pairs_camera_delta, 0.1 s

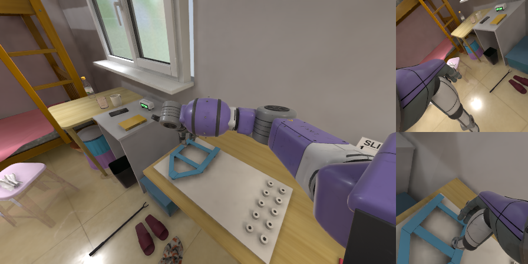R -41 41 639, 0 79 61, 50 -53 68, 38, tips 15 20 125, 23 73 126, 6 74 125, -10 40 66. L -506 272 19, 0 79 62, 56 51 -65, 96, tips 15 12 123, 21 -106 124, 4 -106 125, -13 -107 122. Base. Head -34 38. Camera 592, 0 -79 -62

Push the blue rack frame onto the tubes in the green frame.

R: position x=-13 y=+38 z=+33 rotation rx=+0.0 ry=+3.2 rz=+2.5 grip=-1 thumb thumb_x=+0 thumb_y=+0 thumb_z=+0 index index_x=+0 index_y=+0 index_z=+0 middle middle_x=+0 middle_y=+0 middle_z=+0 ring ring_x=+0 ring_y=+0 ring_z=+0 | L: position x=+0 y=+1 z=+0 rotation rx=+0.0 ry=+0.1 rz=+0.0 | base forward=+0 left=+0 turn_left=+0.0
